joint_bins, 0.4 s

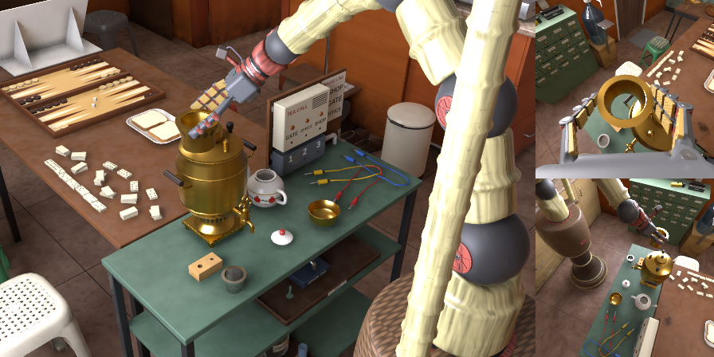R joints 1 21 22 87 65 43 75, 748 163 418, 38 61 -70, 84 -54 -1, 102. Torso joints 327. Camera -384 671 1125, 69 -43 -58, -52 -85 2

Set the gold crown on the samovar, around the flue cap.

142 146 115 105 112 130 158 176 128
